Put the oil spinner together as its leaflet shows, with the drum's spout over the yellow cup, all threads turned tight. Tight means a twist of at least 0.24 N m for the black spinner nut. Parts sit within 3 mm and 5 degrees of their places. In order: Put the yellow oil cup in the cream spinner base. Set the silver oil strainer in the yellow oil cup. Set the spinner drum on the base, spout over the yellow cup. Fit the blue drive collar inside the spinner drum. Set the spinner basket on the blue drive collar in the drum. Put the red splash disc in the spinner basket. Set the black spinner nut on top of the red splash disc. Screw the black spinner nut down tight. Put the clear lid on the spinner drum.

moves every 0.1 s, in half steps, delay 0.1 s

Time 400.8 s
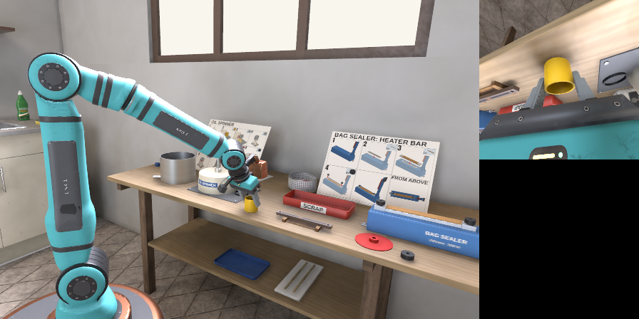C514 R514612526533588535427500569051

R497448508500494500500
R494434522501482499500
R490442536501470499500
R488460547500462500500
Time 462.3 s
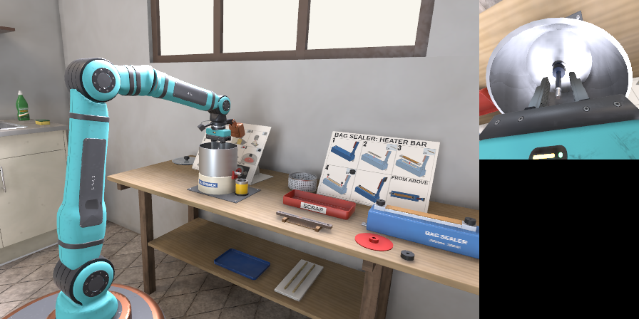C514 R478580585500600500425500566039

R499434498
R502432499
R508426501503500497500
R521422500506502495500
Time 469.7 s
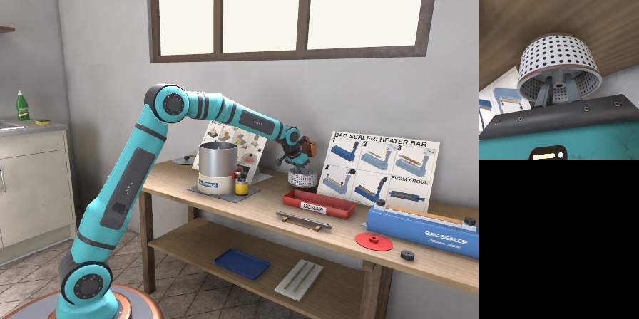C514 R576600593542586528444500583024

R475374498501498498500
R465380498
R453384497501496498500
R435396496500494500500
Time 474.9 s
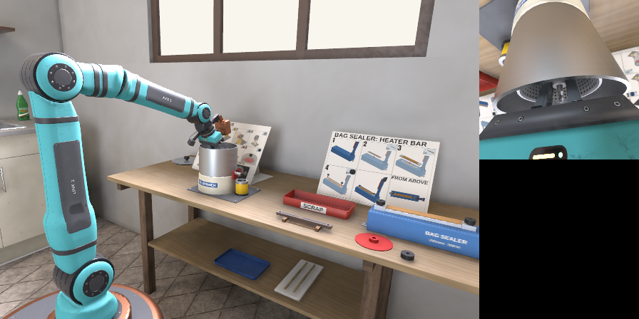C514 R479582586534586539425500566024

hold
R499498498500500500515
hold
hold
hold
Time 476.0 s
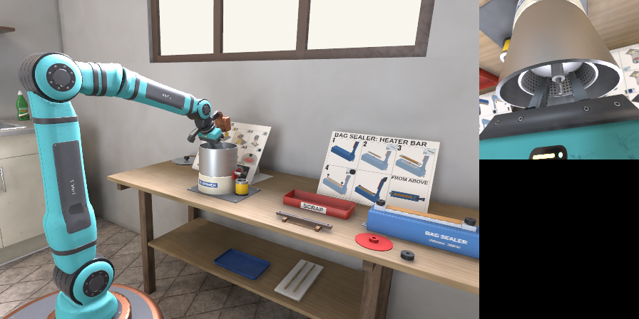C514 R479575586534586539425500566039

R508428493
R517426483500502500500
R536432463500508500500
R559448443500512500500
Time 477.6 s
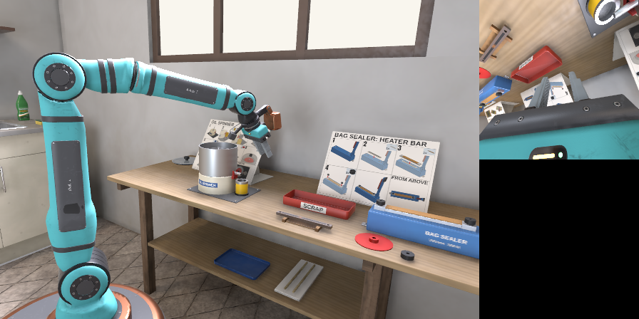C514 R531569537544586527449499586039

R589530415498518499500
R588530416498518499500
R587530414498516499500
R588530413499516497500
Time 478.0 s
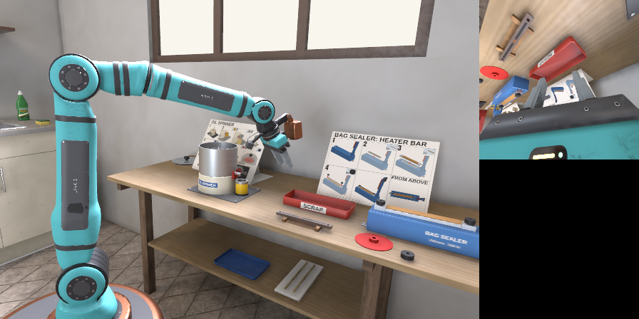C514 R548575521546586522459499591051

R589530415499516497500
R587530417498516499500
R588530416498516499500
R588530417498518499500
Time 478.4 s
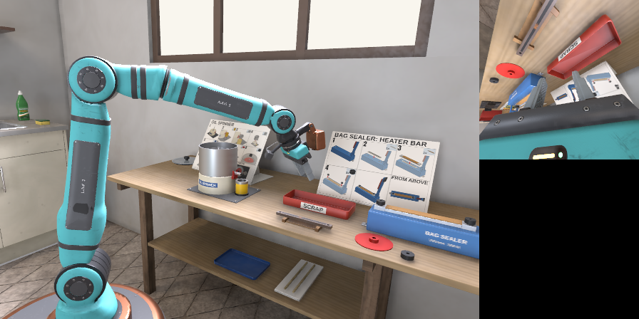C514 R565581505548586517468499595051

R587530415499518497500
R586530417499516498500
R585532415501516498500
R584534418500516500500
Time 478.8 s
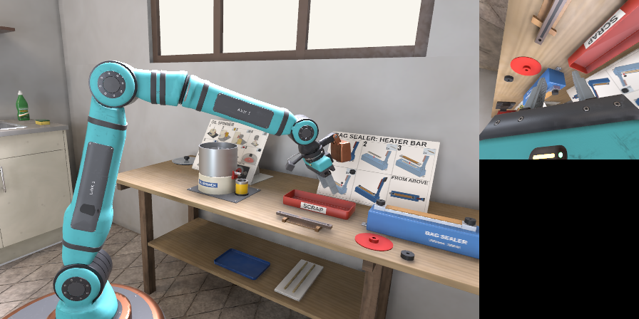C514 R582587490550586512479499598051

R585538418498516500500
R584542420498516500500
R580548422498516498500
R572554429500514498500
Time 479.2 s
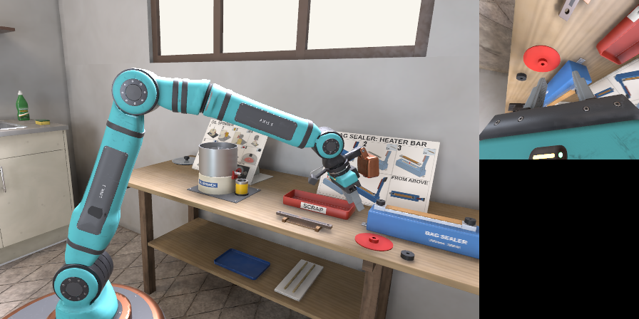C514 R598595474550586506489499599051

R554556448500510498500
R535552465498506498500
R515532483498504498500
hold
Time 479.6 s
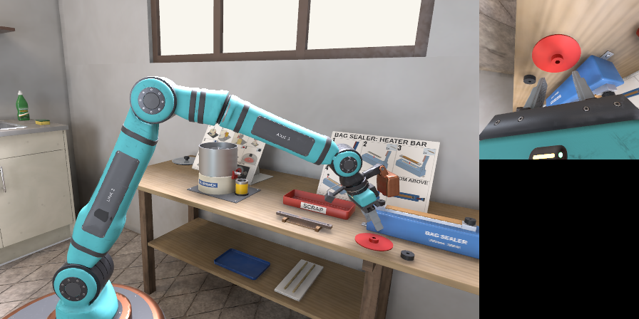C514 R606606466551586503494500600051

hold
hold
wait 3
R496496502
R496496504
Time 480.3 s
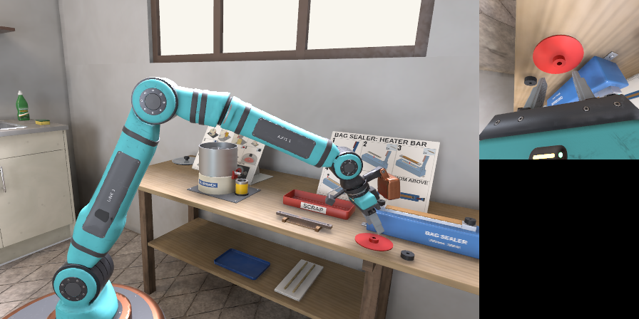C514 R606606466551586503494500600051

hold
hold
hold
R502512502
R508528504
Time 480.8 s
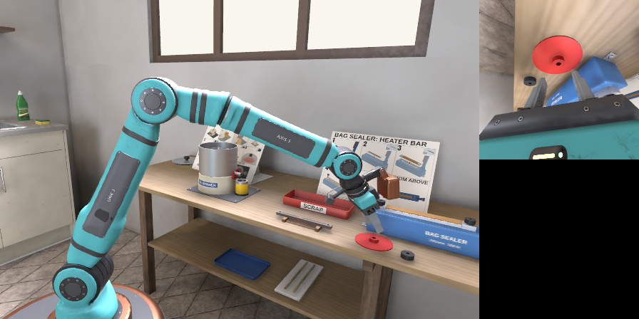C514 R606606467552586503494500600051

R510540507
R506538504
R502534502
R500526500
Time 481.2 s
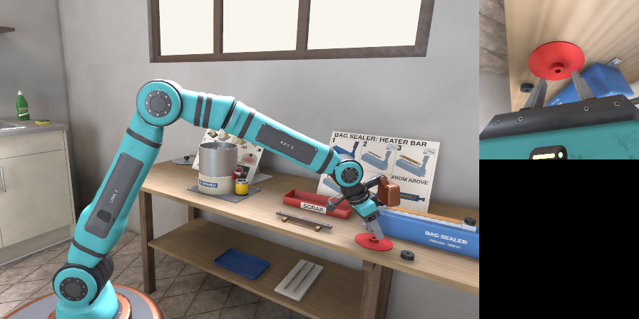C514 R608613468551586503494500600051

R498516500
hold
hold
hold
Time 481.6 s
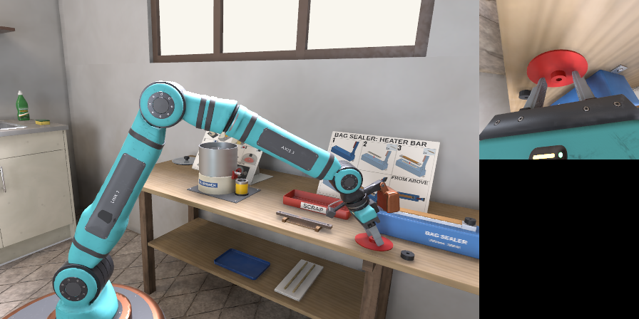C514 R608617468551586503494500600051

R498498502500500500460
R498498502500500500460
R498496500500500500460
R498496500500500500473
hold
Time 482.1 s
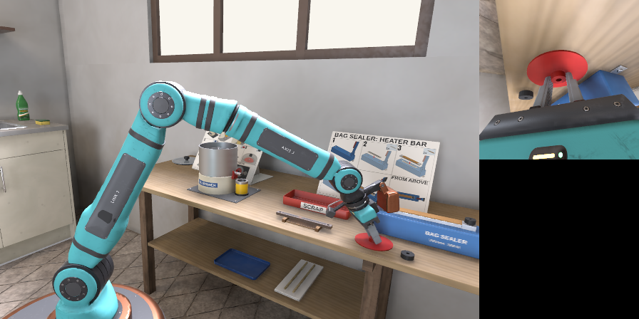C514 R608617468551586503494500600027

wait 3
R498470500
R498440500
R498406500
R496388502
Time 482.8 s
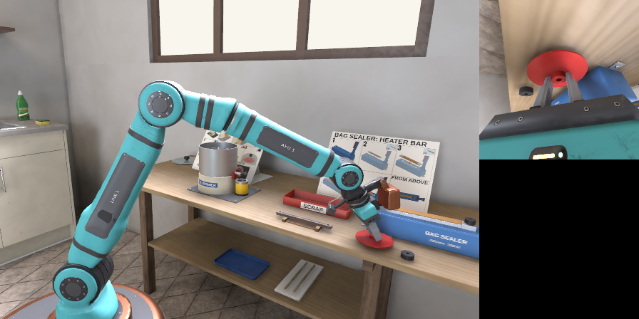C514 R608610468551586503494500600027

R487384509500498500500
R477388521500496500500
R458402538500492500500
R440418554500488500500
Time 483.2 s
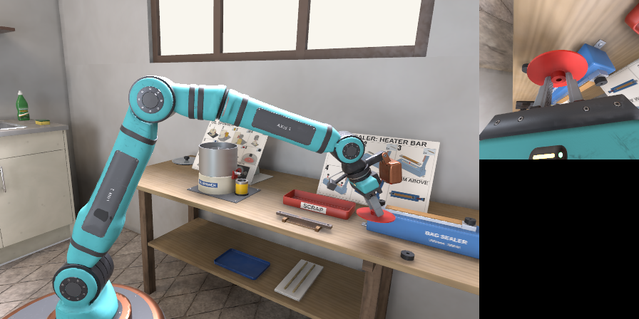C514 R605590470551586504493500600027

R424434568500486500500
R416446576500484500500
R413458580500484500500
R411464581500484500500
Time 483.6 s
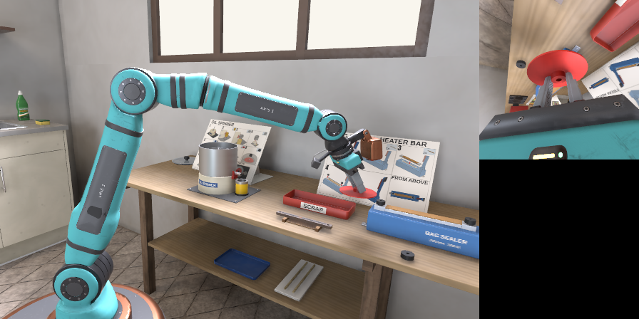C514 R592578483551586508483500599027

R410472581502482500500
R409476583502482500500
R408478583502482500500
R409480583500482500500
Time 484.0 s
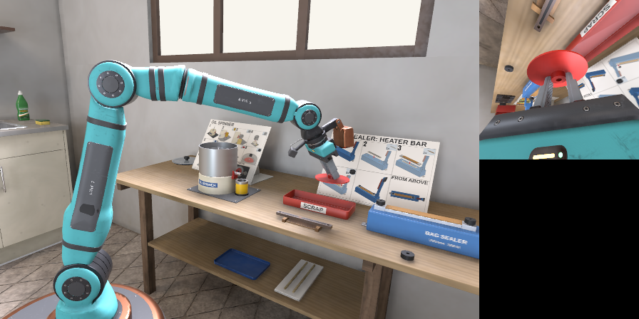C514 R575573498550586514473500596027

R408480583500482500500
R407480583499482502500
R409480582501482503500
R407480582502482501500
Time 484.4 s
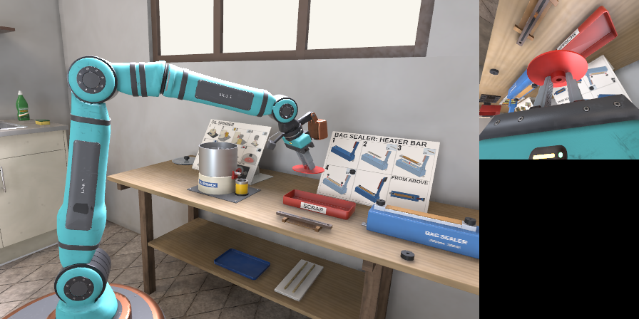C514 R558570514548586519462501592027

R408480582502484501500
R408480583502484501500
R409480584502482501500
R409482583500482500500
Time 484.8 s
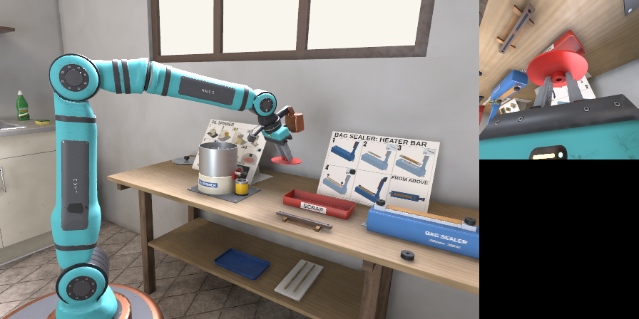C514 R541567529545586524452500588027

R407480583500482500500
R408480582502482501500
R408480584502482501500
R409480583502482501500
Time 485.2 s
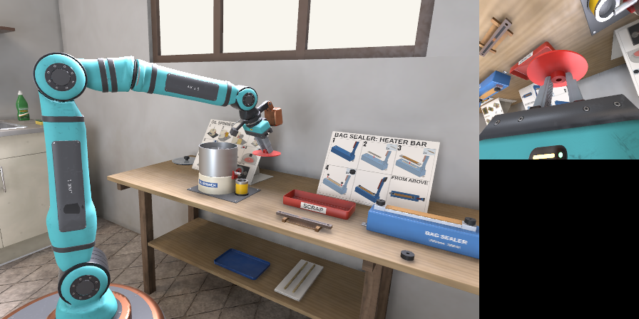C514 R524564545542586529442501582027

R408480582502482501500
R409482582502482501500
R407484582502482501500
R407486583502482501500
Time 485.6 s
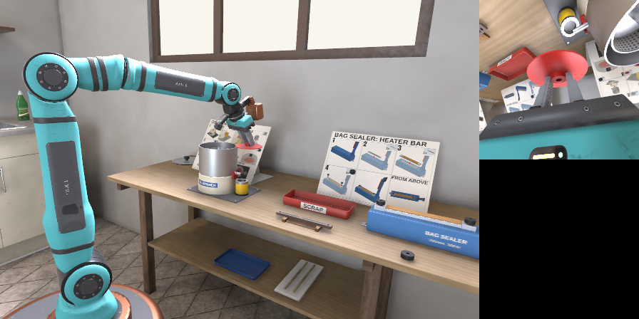C514 R507560560539586534434500575027

R407490583501482501500
R408494583501482501500
R410502579501482501500
R416512574501484501500
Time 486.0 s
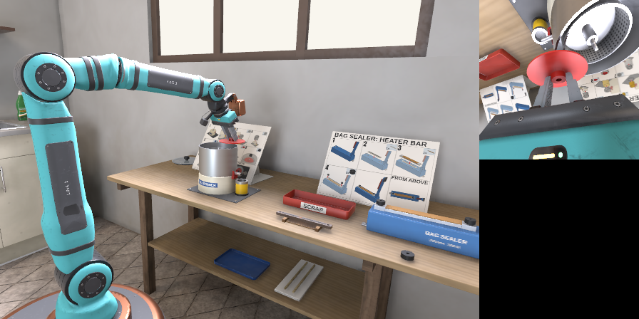C514 R490559576535586538425500567027

R436526558501488502500
R458534537500492500500
R480526516
R492510506
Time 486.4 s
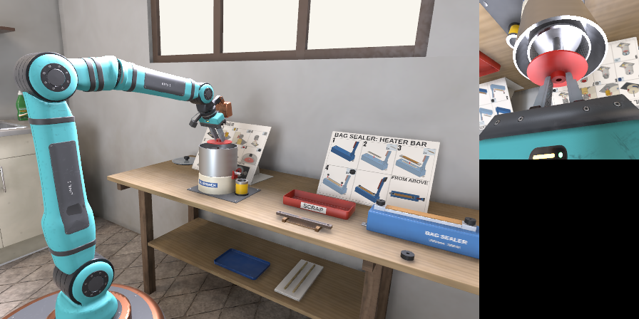C514 R479564586532586541421501561027

hold
hold
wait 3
R499498496
hold
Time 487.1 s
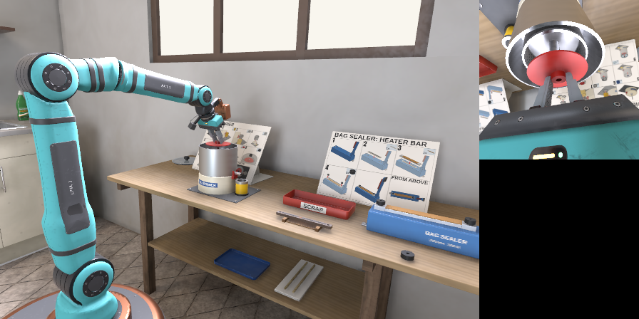C514 R479565587532586541421500561027

R499498496
R500498497
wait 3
R499510498
R499522498
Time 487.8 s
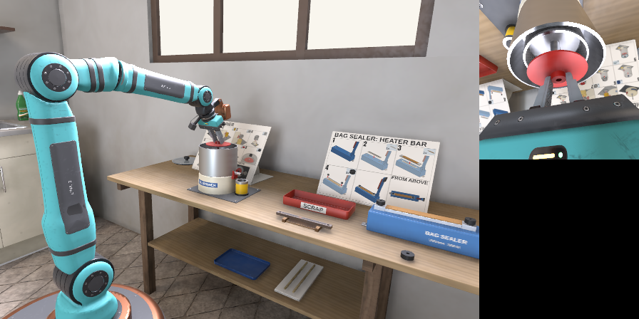C514 R479565586532586541421500561027

R499528498501498502500
R499524498
R499522498
R499522498
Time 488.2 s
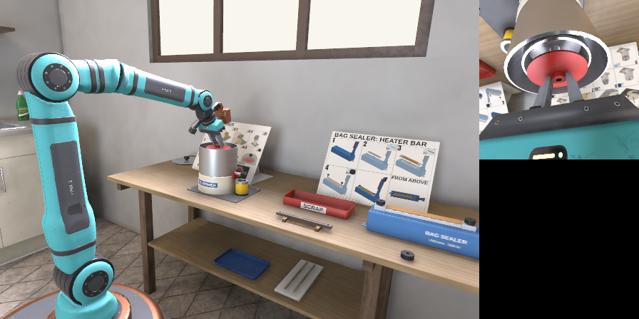C514 R479570586531586541420499560027

R499522498
R499520498
R498514497
hold
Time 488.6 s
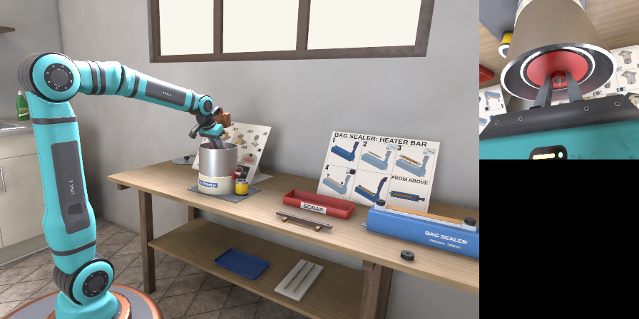C514 R479575586531586541420499560027

hold
hold
R499498498500500500515
hold
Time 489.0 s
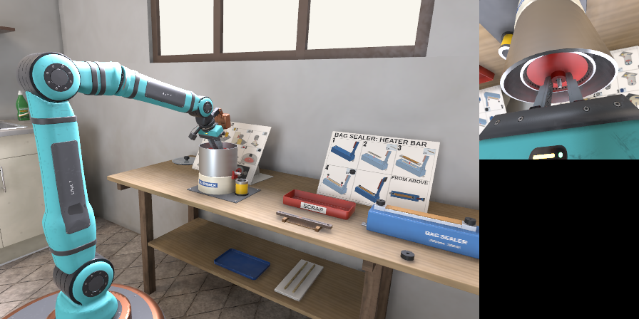C514 R479575586531586541420500560030

hold
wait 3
R500476500
R500452497
R507432490500502500500
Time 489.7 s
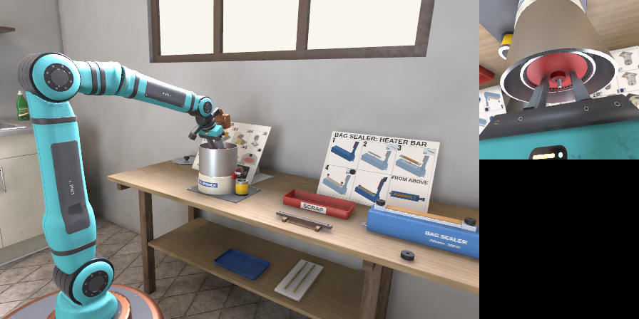C514 R479573586531586541420500560042

R517428480499504498500
R541434459499508498500
R563448438500512497500
R582470420500516497500
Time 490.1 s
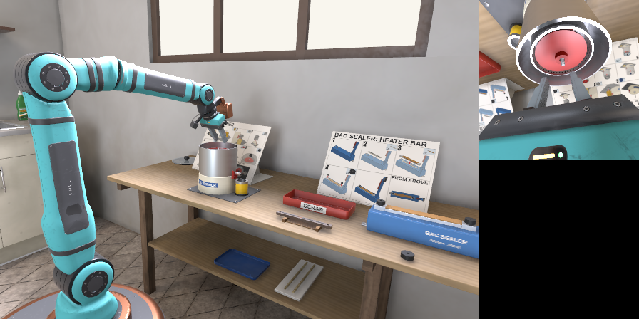C514 R484561581533586540422500563042

R589486413500518497500
R591500410499518496500
R591510410499518496500
R590516409499518496500
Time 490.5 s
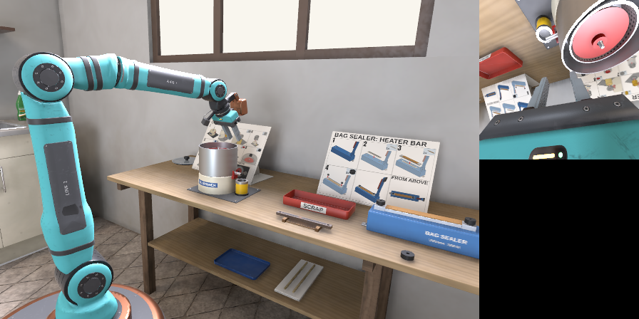C514 R501559566538585536430501571042

R590520409499520496500
R589522411498520496500
R590526411497518497500
R590526410497518497500
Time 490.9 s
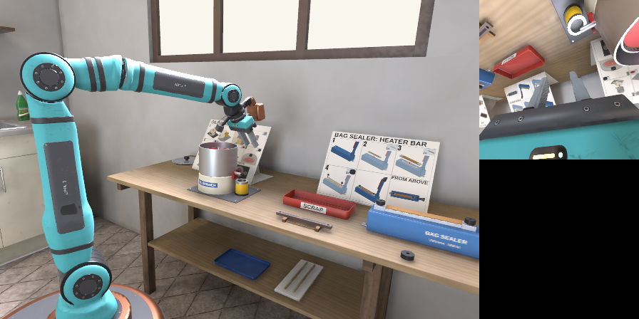C514 R518563549544584531439503579042

R591526411497518498500
R588526411497518500500
R588528412496518502500
R587526411495518504500
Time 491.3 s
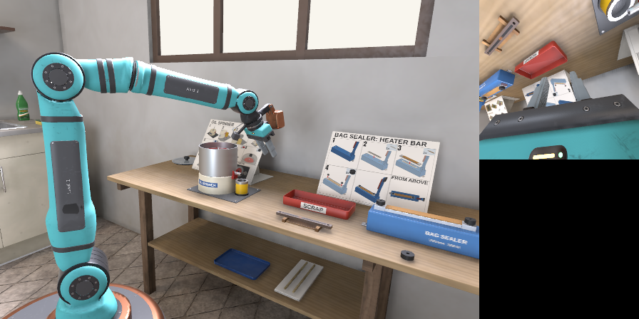C514 R535568532546585525448503585042

R587528412495518504514
R587526411495518504500
R585528411495518506500
R586528411494518508500
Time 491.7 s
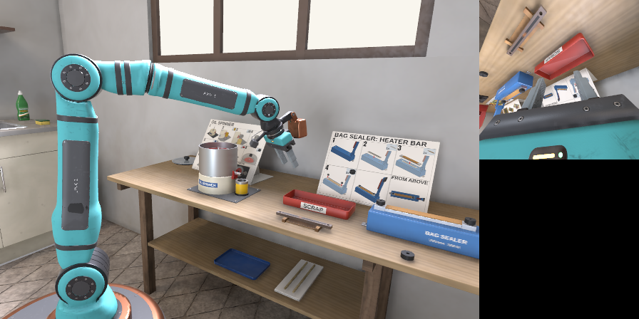C514 R551573516546587518457504590056

R586528412493516510500
R585526412495516511500
R584526413495518513500
R583526413494518515500
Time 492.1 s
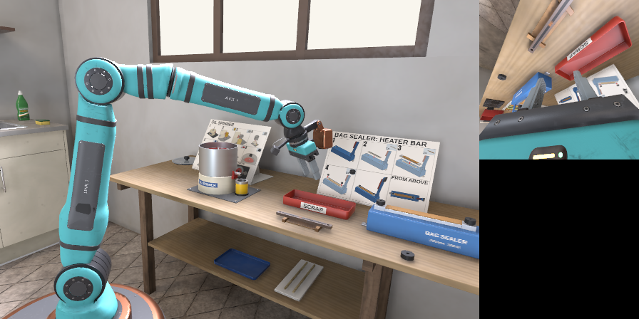C514 R568579499541591511467504594056

R582528413495518515500
R582528414495516517500
R581526414497516518500
R581526413497516520500
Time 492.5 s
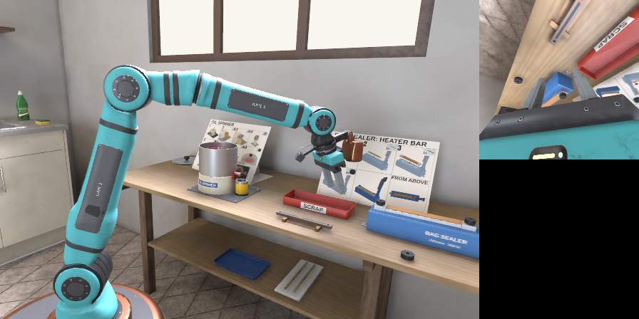C514 R584584483531595504477503597056

R579528413498518520500
R580528416498518520500
R579532416499516520500
R580534418499516520500
